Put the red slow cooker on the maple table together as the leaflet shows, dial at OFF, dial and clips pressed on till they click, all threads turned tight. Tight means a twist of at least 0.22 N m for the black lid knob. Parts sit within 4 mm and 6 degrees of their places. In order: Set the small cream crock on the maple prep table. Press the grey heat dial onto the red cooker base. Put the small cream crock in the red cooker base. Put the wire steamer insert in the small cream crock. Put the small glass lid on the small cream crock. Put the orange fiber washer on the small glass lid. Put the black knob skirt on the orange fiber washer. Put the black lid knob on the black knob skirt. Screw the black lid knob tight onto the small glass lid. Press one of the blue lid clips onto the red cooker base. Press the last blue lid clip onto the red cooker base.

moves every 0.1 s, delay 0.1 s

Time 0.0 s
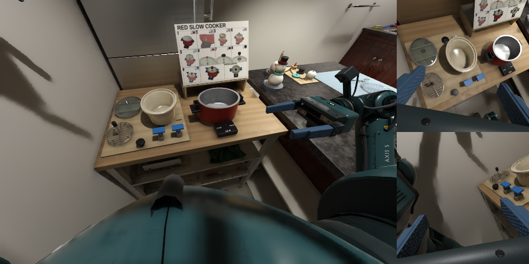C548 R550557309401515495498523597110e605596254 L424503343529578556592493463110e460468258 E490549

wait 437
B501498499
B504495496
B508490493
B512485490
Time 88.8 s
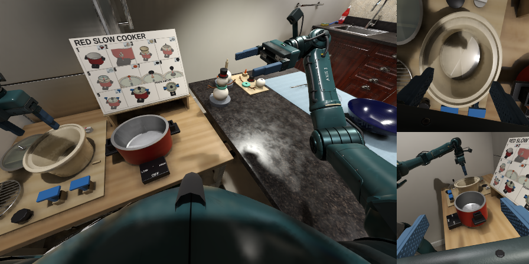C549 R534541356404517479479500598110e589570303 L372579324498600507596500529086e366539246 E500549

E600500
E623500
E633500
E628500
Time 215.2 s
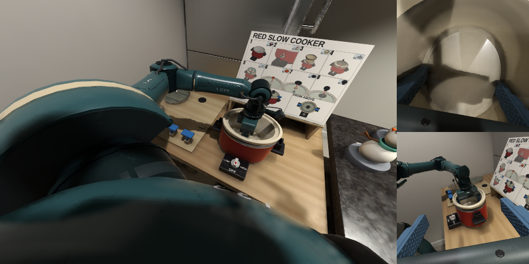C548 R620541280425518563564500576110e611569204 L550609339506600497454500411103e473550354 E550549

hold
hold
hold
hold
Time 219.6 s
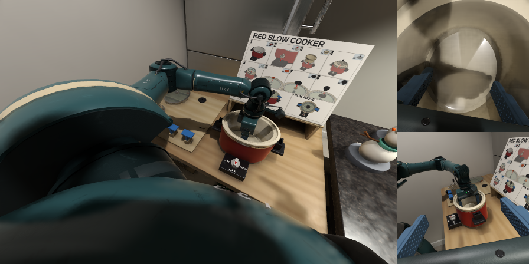C548 R620541280425517563564500576110e611569204 L550604339507600497454500411088e473548354 E550549

L499454501500499500460
L495455502500498500460
L481467508500492498467
L467482515501486496500
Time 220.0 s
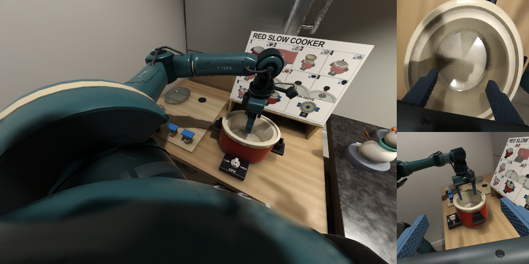C548 R620541280425517563564500576110e611569204 L549585339508600497457501410064e469541355 E550549

L460493518501483494500
L459498519501482494500
L459500519501482495500
L459500518502483495500
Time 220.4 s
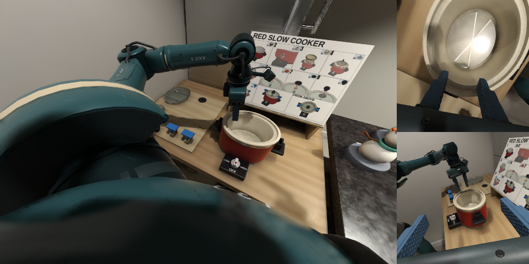C548 R620541280425517563564500577110e611569204 L531582347516599502482505402045e446540352 E550549

L458500518502483494500
L458499519501482494500
L458499519501482495500
L459500518501483495500
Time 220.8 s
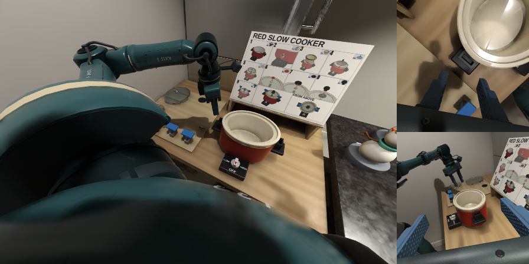C548 R620541280425517563564500577110e611569204 L513582355523597510509508401045e423537341 E550549

L459500519501483494500
L458500519501483494500e462494464
L458499519502482495500
L458499520502482494500
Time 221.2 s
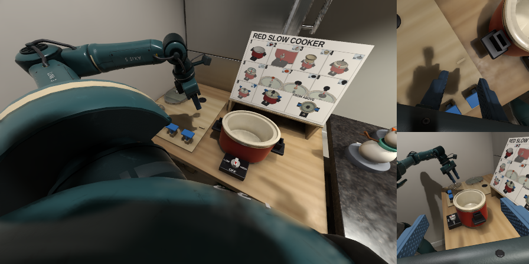C548 R620541280425517563564500576110e611569204 L494581363528594518535508407045e407533325 E550549

L458500520501482494500
L457500519501482494500
L458499519502483495500e483499468
L458499520502483495500e486502471
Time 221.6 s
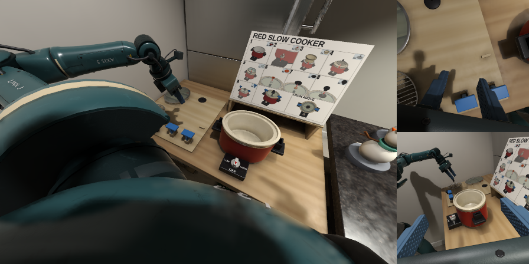C548 R620540280425517563564500576110e611569204 L475581372530591529560505420045e398531310 E550549

L458501520502482495500e489502474
L457504519502482495500
L459508518502482495500
L461511518503482495500
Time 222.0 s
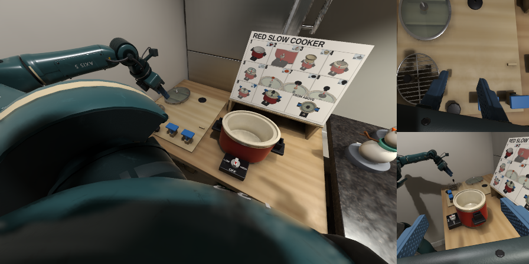C548 R620541280425517563564500576110e611569204 L457582380528588539579502439045e394532299 E550549

L462517517504482496500
L465521516505483498500e496505488
L470521514504485498500e498506493
L477517510503488498500e499505496
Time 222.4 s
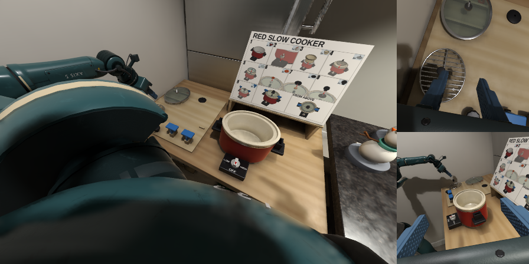C548 R620540280425517563564500576110e611569204 L441590387521583551592500461045e392533295 E550549

L486510505502493500500
L496502502
hold
hold
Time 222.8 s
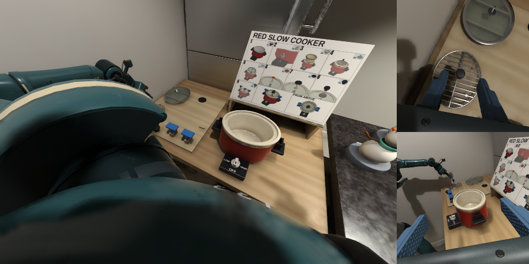C548 R620540280425517563564500576110e611569204 L436593389517582555595500469045e392534294 E550549

hold
hold
hold
hold
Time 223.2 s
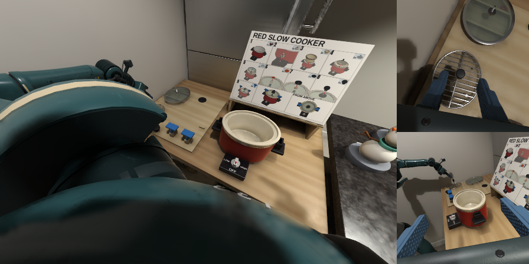C548 R620540280425517563564500576110e611569204 L436593389517582554595500469045e392534294 E550549

hold
hold
hold
hold
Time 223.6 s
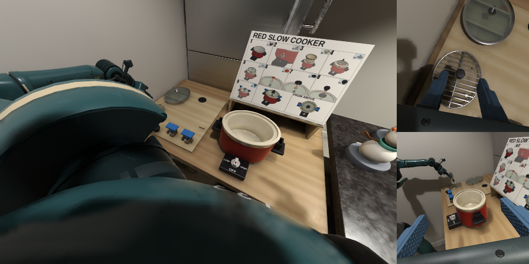C548 R620540280425517563564500576110e611569204 L436593389517582554595500469045e392534294 E550549

hold
hold
hold
hold
